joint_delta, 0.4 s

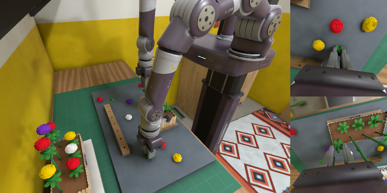R joints -20 31 36 108 0 4 21, 344 -88 158, 1 0 -100, 2 100 0, 28. L joints 3 60 33 69 0 17 1, 469 208 46, 0 0 -100, -6 100 0, 14. Torso joints 883. Base. Camera 643 526 564, -36 -74 -57, -90 44 0

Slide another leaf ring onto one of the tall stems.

R532439465527501570472500 L445327528638486508556486 B500500500
